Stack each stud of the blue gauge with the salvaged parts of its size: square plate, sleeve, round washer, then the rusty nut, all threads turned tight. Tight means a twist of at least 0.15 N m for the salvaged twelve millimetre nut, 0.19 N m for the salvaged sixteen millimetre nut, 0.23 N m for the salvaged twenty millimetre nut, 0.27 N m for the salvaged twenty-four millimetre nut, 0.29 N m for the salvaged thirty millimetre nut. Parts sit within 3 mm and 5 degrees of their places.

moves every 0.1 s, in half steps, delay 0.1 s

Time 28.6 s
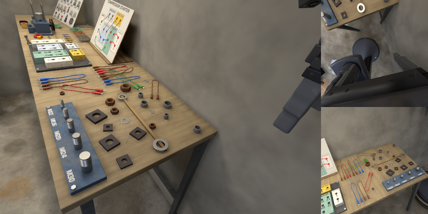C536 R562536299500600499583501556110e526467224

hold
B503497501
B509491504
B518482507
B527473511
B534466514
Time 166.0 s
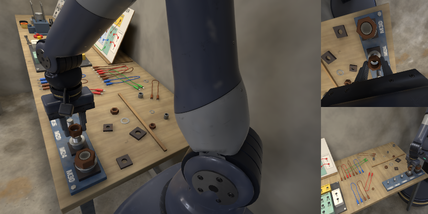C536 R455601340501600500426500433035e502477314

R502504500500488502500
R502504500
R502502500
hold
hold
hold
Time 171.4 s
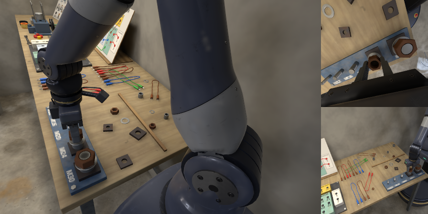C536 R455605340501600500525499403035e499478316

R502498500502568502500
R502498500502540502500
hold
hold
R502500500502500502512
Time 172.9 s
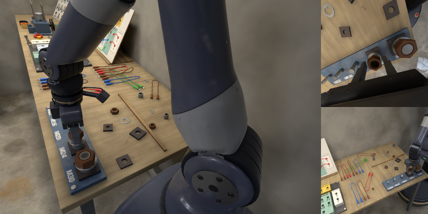C536 R455605340500600501561501421047e500478315

R502498498500390498500
R502500500500390500500
R502500500500390500500
R502500500500390500500
R502498500502390500500
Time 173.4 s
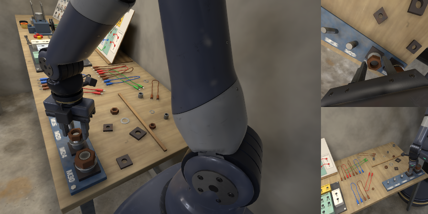C536 R456605340500600500599500513047e500478315

R502498500502390500500
R502498500500390498500
R502500500500388498500
R502500500500390500500
R502500500502390500500
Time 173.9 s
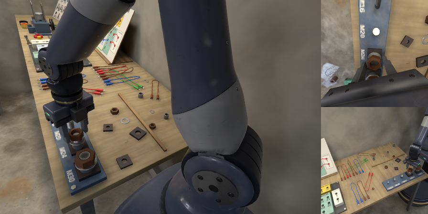C536 R456605340500600500539500592047e500478316

R502498500502388500500
R502498498500390500500
R502498500500390498500
R502500500502388498500
R502500500502390500500
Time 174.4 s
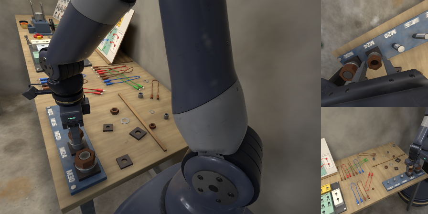C536 R456605340500600500440500580047e500478315

R502498500500390500500
R502498500500390500500
R502500500502392500500
R502500500502408500500
R500498500500426500500
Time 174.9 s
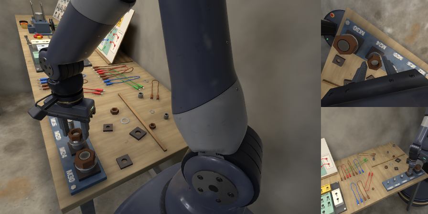C536 R456605340500600500400500490047e500478315

R502498500500458500500
hold
hold
R500500500500500500460
R500500500500500500460
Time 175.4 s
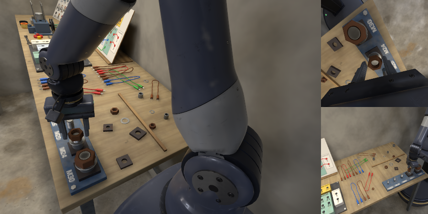C536 R456605340500600500406500465047e500478315

R502500500500500500460
R502498500500502500463
R502498500500508500500
R502498500500542500500
R502498500500580500500
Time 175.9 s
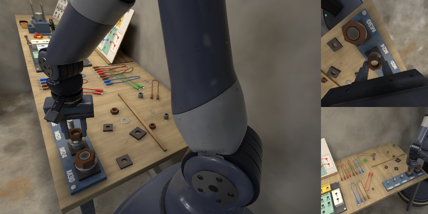C536 R455605340500600500404500471035e500478315

R502498500500600502500
R502498500498608502500
R502498500498610502500
R502498500500612502500
R502498500500610502500
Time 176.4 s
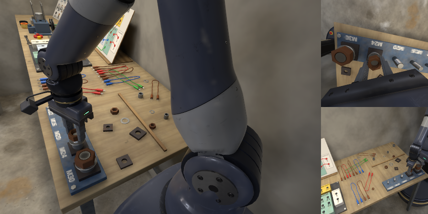C536 R455605340501600500422500562035e499478315

R502498500500610502500
R502498500499608504500
R502498500499610504500
R502498500500612502500
R502498500500612502500
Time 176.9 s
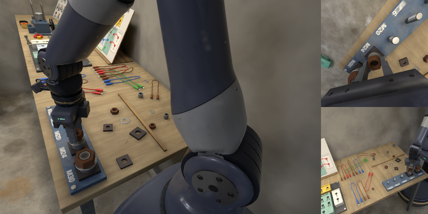C536 R455605340501600500514500599035e499478316

R502498500500612502500
R502498500500612502500
R502498500500610502500
R502498500500610502500
R502498500502612502500
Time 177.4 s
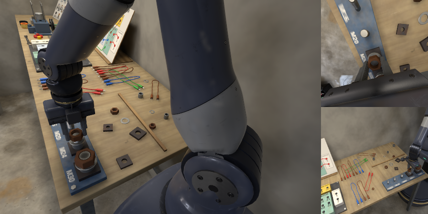C536 R455605340501600500593499537035e499478316

R502498500502610502500
R502498500500610502500
R502498500500610502500
R502498500500612502500
R502498500500610502500
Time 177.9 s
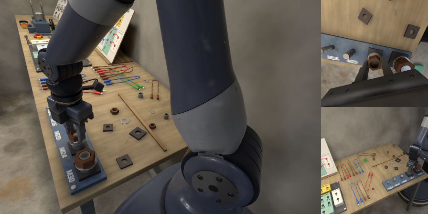C536 R455606340501600500579499439035e499478316

R502498500502610502500
R502498500502610502500
R502498500502594502500
R502498500502572502500
R502498500502542502500
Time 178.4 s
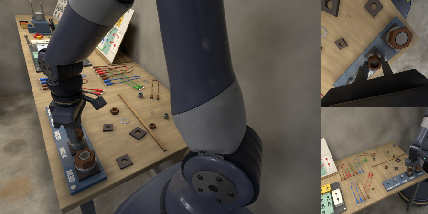C536 R455606340501600500496500400035e499479316

R502498500502514502500
hold
hold
R502498500502500502512
hold
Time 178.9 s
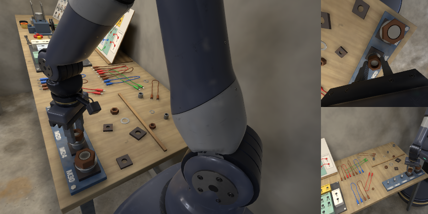C536 R455606340501600500483500401035e499478316

hold
hold
R502500500500478500500
R502500500500438500500
R502498500500406500500
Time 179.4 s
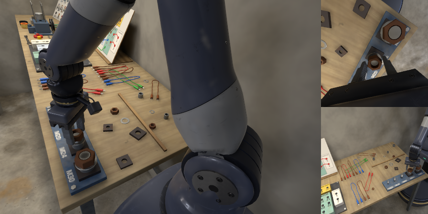C536 R455606340500600500496500400047e499478316

R502498498500394500500
R502498500502392500500
R502500500502390498500
R502500500500388498500
R502500500500390500500
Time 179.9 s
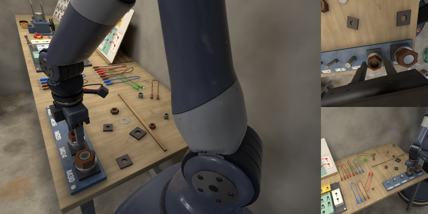C536 R455606340500600500582500443047e499478316

R502498500500390500500
R502498500502388500500
R502498500502388500500
R502498500500390498500
R502500500500392498500
